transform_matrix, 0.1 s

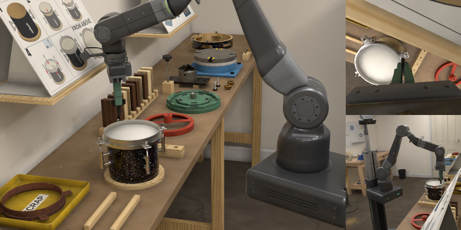R 570 201 1052, -1 0 -100, 76 -65 0, 5. Base. Camera -594 1350 1618, 60 -72 -36, -78 -63 -3
matrix: 0.649 0.761 -0.006 0.570 0.761 -0.649 -0.002 0.201 -0.006 -0.004 -1.000 1.052; gripper: 0.005
base: 0.000 0.000 0.000

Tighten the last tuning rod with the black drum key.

matrix: 0.628 0.779 0.000 0.579 0.779 -0.628 -0.003 0.197 -0.002 0.002 -1.000 1.044; gripper: 0.000
